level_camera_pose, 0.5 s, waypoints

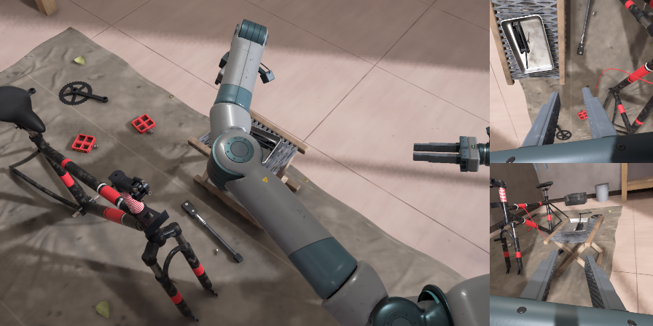R 534 1161 878, -94 26 23, 31 33 89, 45. L -51 993 932, -27 96 12, -51 -4 -86, 38. Camera 1596, 1 81 58, 100 -1 0
R633790469406526523531533589045 L487748483473596512449496414038

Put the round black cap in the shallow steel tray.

L449742449486599507446498416038
